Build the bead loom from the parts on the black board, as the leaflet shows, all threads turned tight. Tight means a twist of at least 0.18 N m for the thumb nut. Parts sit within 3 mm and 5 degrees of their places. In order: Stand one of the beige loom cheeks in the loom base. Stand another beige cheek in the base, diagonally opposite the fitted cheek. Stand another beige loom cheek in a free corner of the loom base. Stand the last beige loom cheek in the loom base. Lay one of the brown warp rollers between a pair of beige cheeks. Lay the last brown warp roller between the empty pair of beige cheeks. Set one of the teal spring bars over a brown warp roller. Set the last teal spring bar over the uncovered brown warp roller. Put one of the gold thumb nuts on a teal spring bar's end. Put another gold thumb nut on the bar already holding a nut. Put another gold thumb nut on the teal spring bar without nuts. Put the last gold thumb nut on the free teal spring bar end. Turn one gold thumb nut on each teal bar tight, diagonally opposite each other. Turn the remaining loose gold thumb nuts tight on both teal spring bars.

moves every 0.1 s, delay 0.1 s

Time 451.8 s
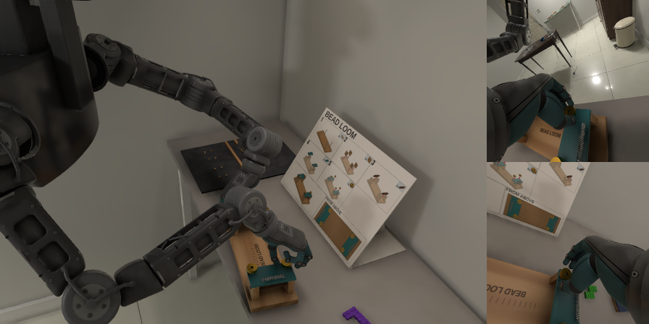C534 R527692426500600500600500505035t515522625i524572626m507571625r490540566e431657370 L494691469500600500567500574019t515472624i524438625m506437625r490457556e463640557

R500500500500494500500
hold
hold
R500500501
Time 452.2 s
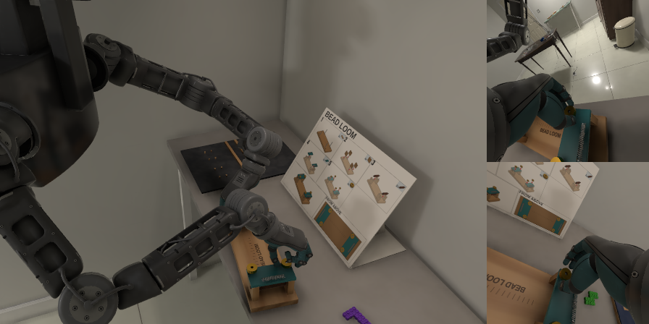C534 R527692425500600500599500512035t515522625i524572626m507571625r490540566e430656369 L494691469500600500567500574019t515472624i524438625m506437625r490457556e463640557

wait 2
R499500499t500506500i500494500m500495500
hold
Rt500506500i500493500m500495500
Rt500505500i500493500m500495500
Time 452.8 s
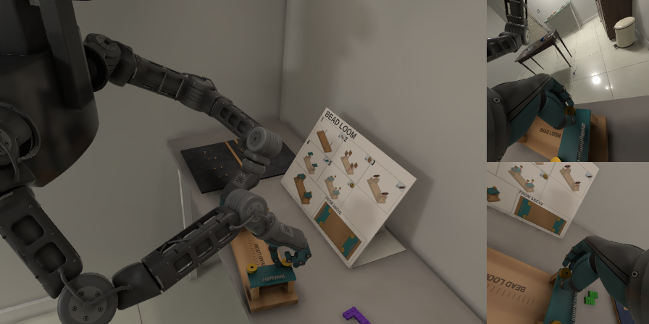C534 R527692425500600500599500512026t515526625i524567626m507567625r490540566e430656369 L494691469500600500567500574019t515472624i524438625m506437625r490457556e463640557

Rt500501500i500493500m500495500
Ri500493499m500495500
Rt500502499i499497499m500499500 Li500503499
Rt500509498i499496499m499498499
Rt501515496i498494498m499496498r500500497
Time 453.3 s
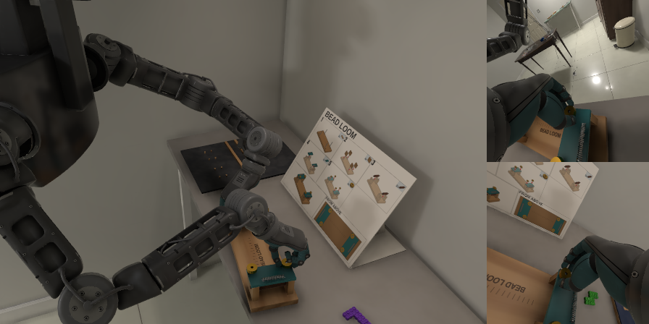C534 R527692425500600500599500512021t515527625i524562626m507563626r490540566e430656369 L494691469500600500567500574019t515471624i524438625m506437625r490457556e463640557

Rt501518495i498491497m499494497
Rt502520494i498489496m500493497r500500497
R500500499500501500500t503528490i498485495m500488495r500500497
R500500499500503500500t503530488i497484494m500488494
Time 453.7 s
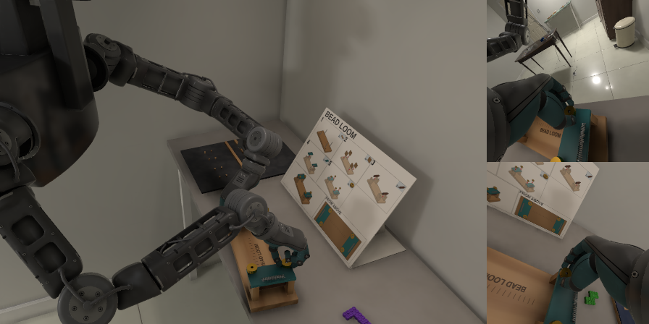C534 R527693425500600500599500512018t515529624i524561626m506562625r490540563e430656369 L494691469500600500567500574019t515471624i524438625m506437625r490457556e463640557

R500500499500504500500t503530488i497484494m499487494r500500497
R500500500500503500500r500501497
R500500499500503500500 Lt501489497m500507497
R501500499500504500500 Lt501487496i499504499m500508497
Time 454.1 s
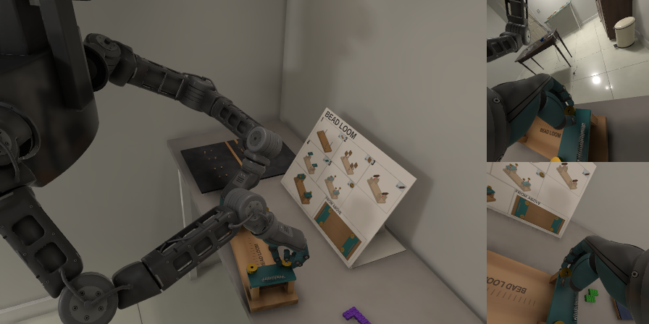C534 R527693425500600500600500506017t514530624i525561626m505562625r490541558e430657370 L494691469500600500567500574019t515471624i524438625m506437625r490457556e463640557

R501500499500504500500r500501498 Lt501490497i499503499m500507497
R501500499500504500500 Lt501488497i499504499
R500500499500504500500 Lt501487497i499505499m500508497
R500500499500505500500t505530488r500501499 Lt501485496m500509497
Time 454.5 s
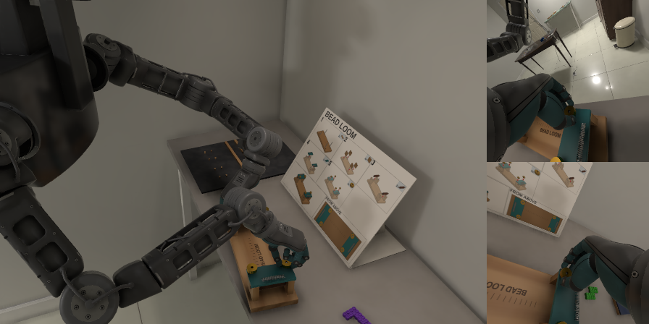C534 R527693426500600500600500501017t513530624i525561626m505562625r490542557e430657371 L494691469500600500567500574019t515471624i524438625m506437625r490457556e463640557

R501500499500504500500
R501500499499504500500 Lt501488497i499504499m499508497
R500500498499504500500 Lt501486496i499505498m499509496
R500500498500504500500
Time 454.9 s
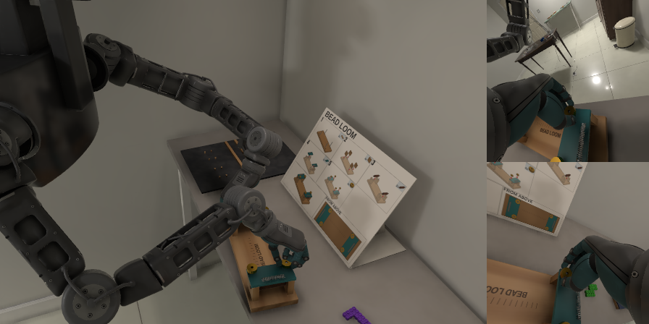C534 R527693426500600500600500496016t512530624i525560626m505562625r490543556e430658372 L494691469500600500567500574019t515471624i524438625m506437625r490457556e463640557

Rt507529489i496484494m500486494 Lt501490497i500503499m500507497
Lt501489497i500504499
Lt501490498i500503500
Rt509530489 Lt501488497i499504499
Rt508527490i497485494m500488495 Lt501490497i499503499
R500500498499497500500t508522493i498487496m500490496
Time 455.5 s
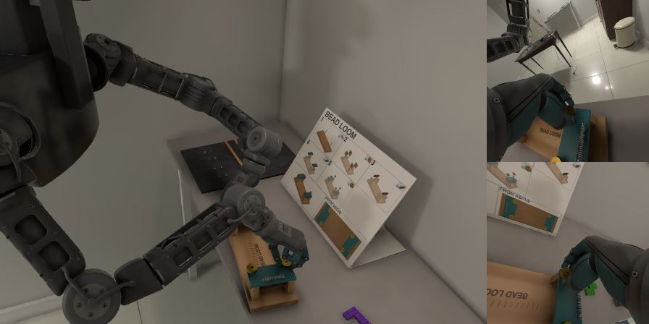C534 R527693426500600500600500494017t512530624i524561626m506563625r490543556e430658372 L494691469500600500567500574019t515471624i524438625m505437625r490457556e463640557

R500500498499493500500t508519494i498489496m500492497
R500500498500491500500t507516495i498490496m500493497e501495491
R500500499500491500500t506514496i498491497m500494498
Rt505513497
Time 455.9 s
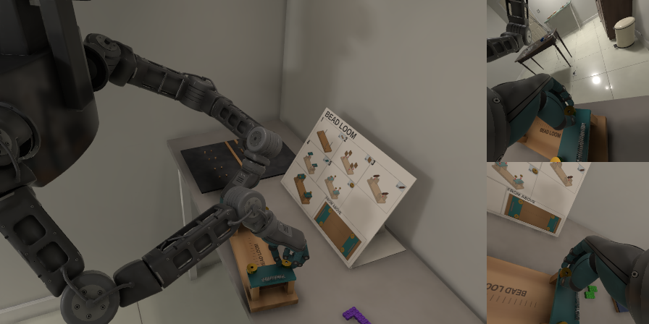C534 R527693425500600500600500502018t515529624i524561626m506563625r490543556e430657370 L494691469500600500567500574019t515471624i524438625m505437625r490457556e463640557

R500500500500498500500t503512497i498491497m500495498
Rt503512497
Rt503511497i498492497m500496498
Rt502508498i498494498m500497499
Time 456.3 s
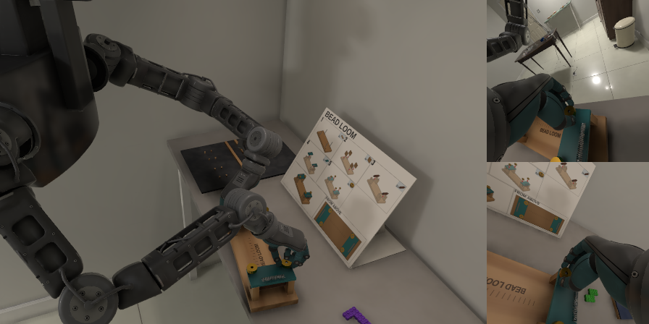C534 R527693425500600500600500507020t516528625i524562626m507563625r490543556e430656369 L494691469500600500567500574019t515471624i524438625m505437625r490457556e463640557

Rt501503500i499498500m500499500
Rt500499500i500501500m500501500
Rt500497500i500503500m500503500
R500500500t500495500i500505500m500505500
Rt500492499i500511499m500509500r500498504
Rt500496499i500508499m500506500r500497506
R500500500t500498500i499505500r500497507
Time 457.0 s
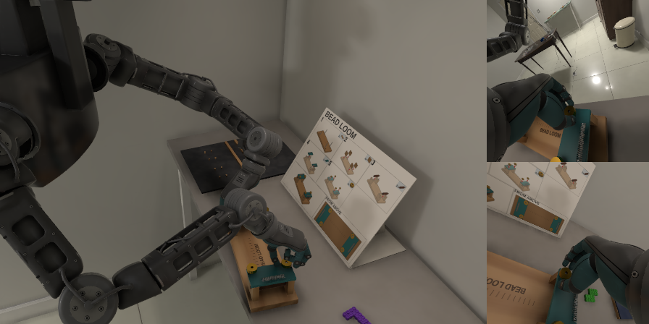C534 R527693425500600500600500507033t516522624i524570625m507570625r490542558e430656369 L494691469500600500567500574019t515471624i524438625m505437625r490457556e463640557

Rt500501500i499500500r500499506
hold
Rr500501503
R500500500500499500500
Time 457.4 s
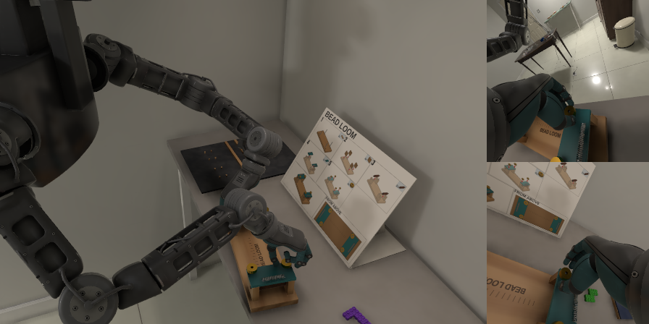C534 R527693425500600500600500507035t516522624i524572625m507572625r490540565e430656369 L494691469500600500567500574019t515471624i524438625m505437625r490457556e463640557

hold
R500500500500498500500
R500500500500497500500
R500500500500497500500
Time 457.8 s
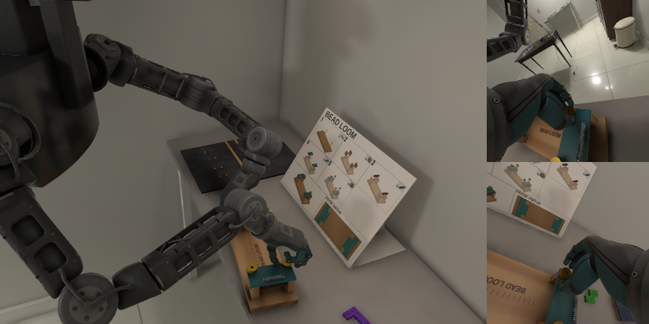C534 R527693425500600500600500510035t516522624i524572625m507572625r490541566e430656369 L494691469500600500567500574019t515471624i524438625m505437625r490457556e463640557

R500500500500498500500
hold
R500500500500499500500
hold
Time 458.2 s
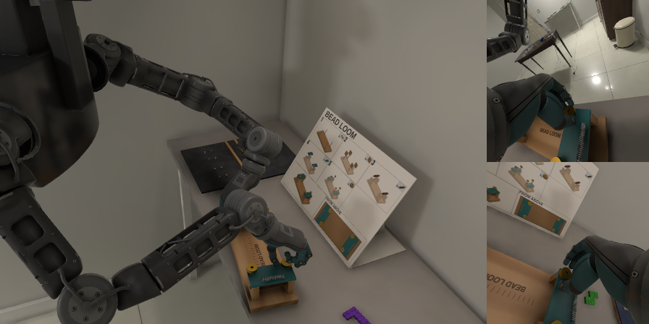C534 R527693425500600500599500512035t516522624i524572625m507572625r490541566e430656368 L494691469500600500567500574019t515471624i524438625m505437625r490457556e463640557

hold
R500500499t499504500i500496500m500495500
hold
R500500499t500504500i500496500m500495500
Rt500504500i500496500m500495500
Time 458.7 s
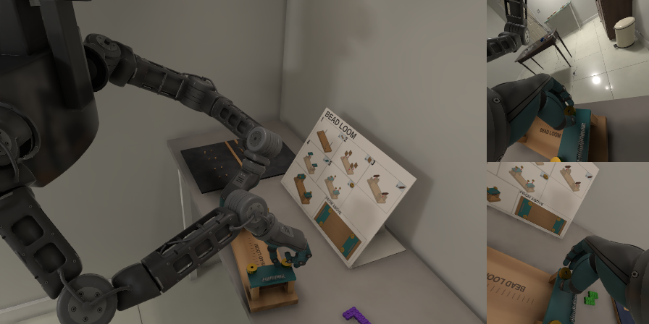C534 R527693425500600500599500512029t515524624i524569625m507568625r490541566e430656368 L494691469500600500567500574019t515471624i524438625m505438625r490457556e463640557

Ri500496500m500495500
Rt500503500i500496500m500495500
Rt500499500i500495500m500495500
Ri500495500m499500500
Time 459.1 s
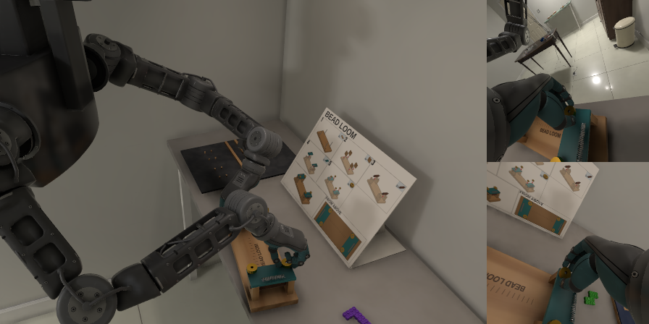C534 R527692425500600500599500512022t515527624i524564626m507563626r490541566e430656368 L494691469500600500567500574019t515471624i524438625m505437625r490457556e463640557

Rt500505499i500499499m499498499r500500499
Rt501512498i499497499m499496498r500500497
Rt501513497i499495498m500494497
R500500500500502500500t502517495i499491497m500492496r500500497
R500500500500503500500t502519494i499490497m500490496r500500497
